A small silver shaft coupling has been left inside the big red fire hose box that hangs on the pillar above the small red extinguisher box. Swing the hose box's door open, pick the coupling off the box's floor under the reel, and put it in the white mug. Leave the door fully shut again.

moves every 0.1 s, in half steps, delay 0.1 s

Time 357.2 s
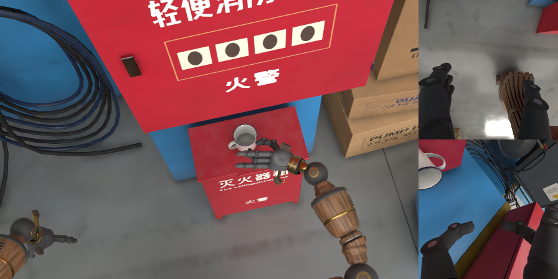C567 R486921412416509553452442434045t500467629i523599632m500530630r477599632e563920300 L311951340500600500598500517126t500576645i523426647m500426647r477426647e301851266

R452512500522514527500i500504496r500504496
R452504498522516527500i500504496r500504496
R453492496521520526500
R456482491521520524500
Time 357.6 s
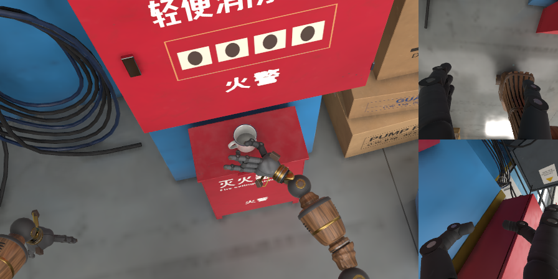C567 R476923412423483562457443430047t500467629i523600632m500531630r477600632e558946300 L311951341500600500598500517126t500576645i523426647m500426647r477426647e301851266

R460470488522522521500
R463458487522524521500
R467448486522524519500
R473436484521524517500
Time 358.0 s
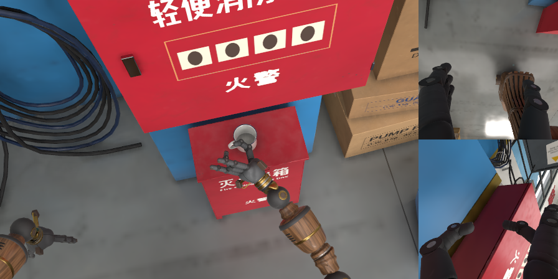C567 R467915410439461569453447429047t500467629i523600632m500531630r477600632e546969303 L311951340500600500598500517126t500576645i523426647m500426647r477426647e301851266

R479424483521526517500
R485416481521528515500
R491408482520530513500
R495400483518530514500
